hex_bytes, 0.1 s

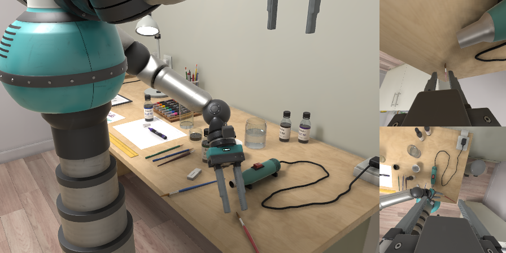R 200 80 694, 0 100 0, 64 0 -77, 80. L 93 462 618, 14 73 -67, 98 1 22, 28. Camera 496, -1 39 92, 100 2 0

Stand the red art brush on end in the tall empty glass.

8008008008008008000007C280283C800800800A53
